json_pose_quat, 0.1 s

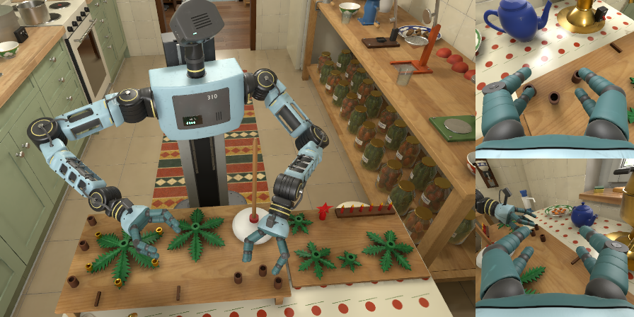R 552 -192 213, 72 67 -15, 67 -74 -11, 72, tips 19 -44 131, 19 44 131, -19 44 131, -19 -44 132. L 648 49 137, 62 -54 -58, -66 -75 0, 69, tips 19 43 131, 19 -42 131, -19 -42 131, -19 42 131. Base. Camera 1089 -117 948, -72 18 -67, 26 97 -2
{"right": {"position": [0.552, -0.192, 0.213], "rotation": [0.271, -0.718, -0.239, -0.595], "gripper": 0.072, "thumb": [0.019, -0.044, 0.131], "index": [0.019, 0.044, 0.131], "middle": [-0.019, 0.044, 0.131], "ring": [-0.019, -0.044, 0.132]}, "left": {"position": [0.648, 0.049, 0.137], "rotation": [0.161, 0.831, -0.312, 0.431], "gripper": 0.069, "thumb": [0.019, 0.043, 0.131], "index": [0.019, -0.042, 0.131], "middle": [-0.019, -0.042, 0.131], "ring": [-0.019, 0.042, 0.131]}, "base": [0.000, 0.000, 0.000]}

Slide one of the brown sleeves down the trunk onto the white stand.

{"right": {"position": [0.547, -0.214, 0.208], "rotation": [0.243, -0.742, -0.218, -0.586], "thumb": [0.019, -0.045, 0.131], "middle": [-0.019, 0.045, 0.131]}, "left": {"position": [0.649, 0.049, 0.136], "rotation": [0.161, 0.831, -0.311, 0.431], "gripper": 0.068, "thumb": [0.019, 0.042, 0.131], "index": [0.019, -0.042, 0.132], "middle": [-0.019, -0.042, 0.132]}}
